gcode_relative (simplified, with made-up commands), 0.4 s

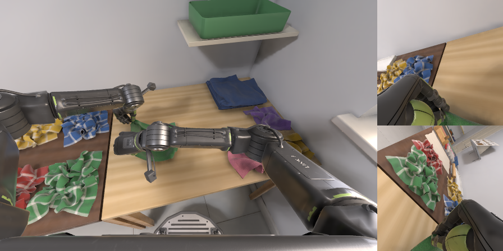R 366 222 891, 36 19 -91, -10 98 16, 0, tips 15 40 126, 20 51 126, 3 52 126, -13 47 122, -28 49 109. L 546 262 872, -1 0 -100, -60 -80 1, 0, tips 11 -44 123, 23 -51 126, 3 -50 125, -13 -47 122, -27 -49 109. Base. Head 0 52. Camera 99 2 1393, 62 0 -79, 0 -100 0

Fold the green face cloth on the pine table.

T1 G91 G1 X-1.5 Y6.4 Z-5.7
T2 G91 G1 X-1.4 Y6.2 Z-5.4 A-0.1 B0.1 C0.8 S0.0
